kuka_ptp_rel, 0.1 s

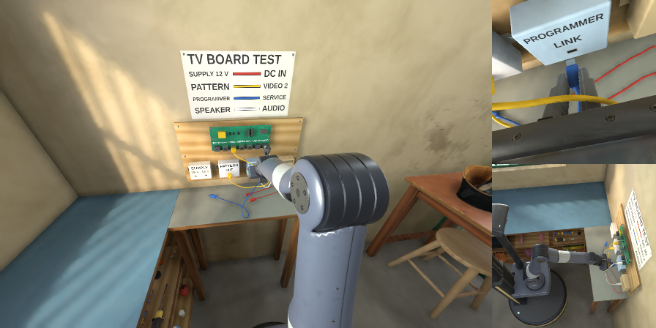R joints 0 25 87 -2 23 2, 646 -3 902, 72 -1 -70, -1 -100 0, 16. Torso joints 311. Base. Head -8 32. Camera 30 141 1358, 84 -12 -53, -14 -99 0

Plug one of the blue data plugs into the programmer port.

PTP_REL {A1 0.19, A2 0.62, A3 -0.82, A4 0.98, A5 0.08, A6 -1.04}
GRIP(0.0)
